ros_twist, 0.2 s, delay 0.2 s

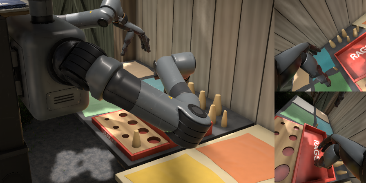R 496 -23 130, -1 0 -100, 44 90 0, 39, tips 17 19 124, 26 75 125, 6 74 125, -13 40 67. L 511 261 258, 0 0 -100, -100 0 0, 96, tips 17 13 122, 29 -106 123, 6 -107 125, -18 -107 121. Base. Camera -249 -1027 722, 47 79 -40, 86 -51 0

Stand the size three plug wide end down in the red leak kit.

right_twist: {linear: {x: 0.107, y: 0.040, z: -0.001}, angular: {x: 0.01, y: 0.00, z: -0.68}}
right_gripper: {position: 0.039}
right_thumb: {thumb_x: 0.000, thumb_y: 0.000, thumb_z: 0.000}
right_index: {index_x: 0.000, index_y: 0.000, index_z: 0.000}
right_middle: {middle_x: 0.000, middle_y: 0.000, middle_z: 0.000}
right_ring: {ring_x: 0.000, ring_y: 0.000, ring_z: 0.000}
left_twist: {linear: {x: 0.000, y: 0.000, z: 0.000}, angular: {x: 0.00, y: 0.00, z: 0.00}}
left_gripper: {position: 0.096}
left_thumb: {thumb_x: 0.000, thumb_y: 0.000, thumb_z: 0.000}
left_index: {index_x: 0.000, index_y: 0.000, index_z: 0.000}
left_middle: {middle_x: 0.000, middle_y: 0.000, middle_z: 0.000}
left_ring: {ring_x: 0.000, ring_y: 0.000, ring_z: 0.000}
cmd_vel: {linear: {x: 0.000, y: 0.000}, angular: {z: 0.00}}
